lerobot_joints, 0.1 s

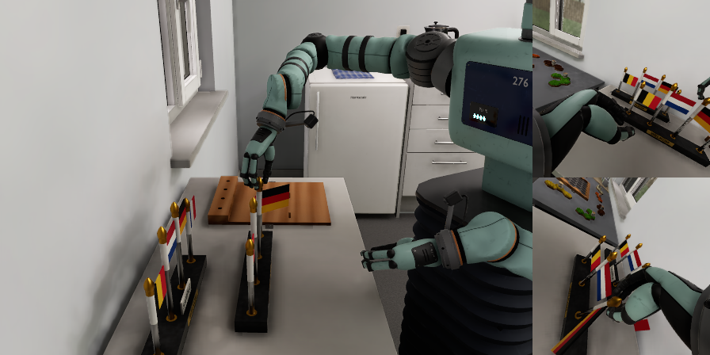R joints 64 79 -65 117 79 -56 52, 492 -238 202, 0 0 -100, 90 43 0, 22, tips 13 22 104, 20 57 105, 5 56 105. L joints 15 40 -50 129 0 -51 137, 389 29 145, 26 -87 -42, -96 -29 0, 13, tips 13 -27 104, 18 -52 105, 4 -52 105. Torso joints 273. Base. Camera 841 601 589, -37 -85 -38, -92 40 -1
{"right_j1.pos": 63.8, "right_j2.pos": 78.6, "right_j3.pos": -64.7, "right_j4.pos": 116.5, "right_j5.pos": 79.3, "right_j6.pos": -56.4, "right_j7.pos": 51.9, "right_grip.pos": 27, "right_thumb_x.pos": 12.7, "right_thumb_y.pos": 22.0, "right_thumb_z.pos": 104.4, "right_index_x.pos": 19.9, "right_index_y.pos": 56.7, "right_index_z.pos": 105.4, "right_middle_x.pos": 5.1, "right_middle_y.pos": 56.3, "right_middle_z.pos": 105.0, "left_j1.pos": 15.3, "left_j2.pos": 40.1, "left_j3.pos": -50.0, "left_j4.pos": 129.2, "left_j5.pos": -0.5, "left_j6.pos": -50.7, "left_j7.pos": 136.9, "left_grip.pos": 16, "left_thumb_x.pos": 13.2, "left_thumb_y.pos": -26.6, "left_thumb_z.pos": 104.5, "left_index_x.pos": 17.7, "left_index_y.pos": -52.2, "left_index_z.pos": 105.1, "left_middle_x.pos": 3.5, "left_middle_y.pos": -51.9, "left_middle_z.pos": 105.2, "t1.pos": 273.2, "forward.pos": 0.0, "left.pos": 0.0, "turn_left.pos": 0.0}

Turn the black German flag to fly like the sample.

{"right_j1.pos": 64.0, "right_j2.pos": 78.4, "right_j3.pos": -64.8, "right_j4.pos": 116.6, "right_j5.pos": 79.3, "right_j6.pos": -56.9, "right_j7.pos": 52.9, "right_grip.pos": 15, "right_thumb_x.pos": 12.7, "right_thumb_y.pos": 26.0, "right_thumb_z.pos": 104.4, "right_index_x.pos": 19.9, "right_index_y.pos": 51.7, "right_index_z.pos": 105.4, "right_middle_x.pos": 5.1, "right_middle_y.pos": 51.3, "right_middle_z.pos": 105.0, "left_j1.pos": 15.3, "left_j2.pos": 40.1, "left_j3.pos": -50.0, "left_j4.pos": 129.2, "left_j5.pos": -0.4, "left_j6.pos": -50.7, "left_j7.pos": 136.9, "left_grip.pos": 16, "left_thumb_x.pos": 12.8, "left_thumb_y.pos": -26.4, "left_thumb_z.pos": 104.6, "left_index_x.pos": 17.8, "left_index_y.pos": -52.3, "left_index_z.pos": 105.1, "left_middle_x.pos": 3.5, "left_middle_y.pos": -52.1, "left_middle_z.pos": 105.3, "t1.pos": 273.2, "forward.pos": 0.0, "left.pos": 0.0, "turn_left.pos": 0.0}
